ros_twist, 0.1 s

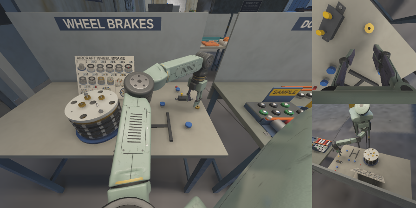R 544 -536 83, -1 1 -100, -100 -8 0, 50. Base. Head -34 40. Camera 226 -48 510, 63 -43 -64, -56 -83 0

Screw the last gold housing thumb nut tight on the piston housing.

twist: {linear: {x: -0.070, y: -0.138, z: -0.087}, angular: {x: -0.02, y: 0.01, z: 0.54}}
gripper: {position: 0.050}
cmd_vel: {linear: {x: 0.000, y: 0.000}, angular: {z: 0.00}}
head: {pan: 0.00, tilt: 0.00}
